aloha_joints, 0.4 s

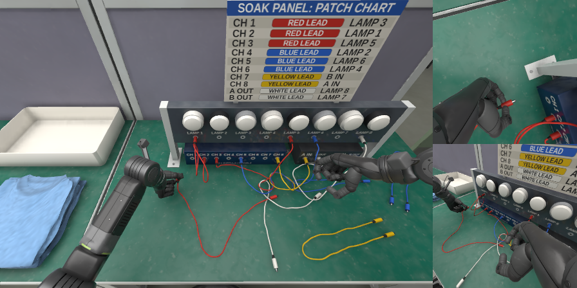R joints -11 78 2 121 97 -50 15, 346 -276 1027, -20 47 -86, 95 31 -6, 13, tips 17 27 106, 17 67 108, 6 43 74, -10 40 66, -21 39 60. L joints 15 17 -21 99 24 -85 131, 476 133 854, 41 -70 -59, 0 -64 77, 0, tips 18 -35 106, 19 -56 107, 7 -45 63, -10 -44 56, -23 -42 50. Torso joints 394. Base. Head 0 47. Camera 70 -2 1486, 68 0 -73, 0 -100 0
[0.267, 0.298, -0.374, 1.729, 0.412, -1.486, 2.287, 0.00, 0.018, -0.035, 0.106, 0.019, -0.056, 0.107, 0.007, -0.045, 0.063, -0.010, -0.044, 0.056, -0.023, -0.042, 0.050, -0.184, 1.362, 0.037, 2.113, 1.690, -0.865, 0.262, 0.13, 0.017, 0.027, 0.106, 0.017, 0.067, 0.108, 0.006, 0.043, 0.074, -0.010, 0.040, 0.066, -0.021, 0.039, 0.060, 0.394, 0.000, 0.000, 0.000, 0.001, 0.821]

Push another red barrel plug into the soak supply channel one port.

[0.402, 0.205, -0.450, 1.479, 0.403, -1.369, 2.292, 0.00, 0.020, -0.054, 0.095, 0.022, -0.038, 0.095, 0.007, -0.045, 0.063, -0.010, -0.044, 0.055, -0.022, -0.042, 0.051, -0.183, 1.362, 0.036, 2.114, 1.689, -0.864, 0.264, 0.14, 0.017, 0.027, 0.106, 0.017, 0.067, 0.108, 0.006, 0.044, 0.074, -0.010, 0.040, 0.066, -0.021, 0.039, 0.060, 0.394, 0.000, 0.000, 0.000, 0.000, 0.820]
